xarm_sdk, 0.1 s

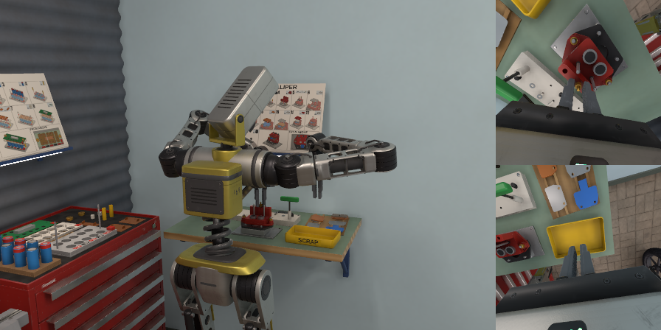R 322 -237 182, 14 1 -99, 4 -100 0, 9. L 365 16 109, 0 0 -100, -60 80 0, 17. Base. Camera -1371 -723 651, 89 41 -20, 41 -91 -1
right.set_servo_cartesian([322.2, -237.0, 181.7, -179.9, -7.9, 2.4])
right.set_gripper_position(66)
left.set_servo_cartesian([365.4, 16.3, 109.2, -179.9, 0.2, -143.2])
left.set_gripper_position(128)
base.move(0.0, 0.0, 0.0)

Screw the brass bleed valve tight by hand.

right.set_servo_cartesian([322.0, -237.1, 181.4, -179.8, -7.9, 2.4])
right.set_gripper_position(72)
left.set_servo_cartesian([365.4, 16.3, 110.2, -179.9, 0.2, -133.2])
left.set_gripper_position(0)
base.move(-0.1, 0.0, 0.0)
